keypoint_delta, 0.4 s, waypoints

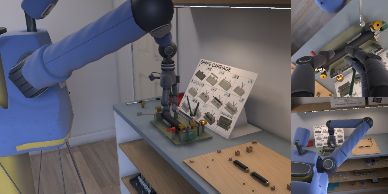R 81 480 1334, 0 100 1, 33 -1 95, 27, tips 0 -26 176, 15 24 178, -15 25 178. Base. Camera 597, -1 30 95, 100 5 0

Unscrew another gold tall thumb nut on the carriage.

R531501415471500523526501474t500500500i500500500m500500500
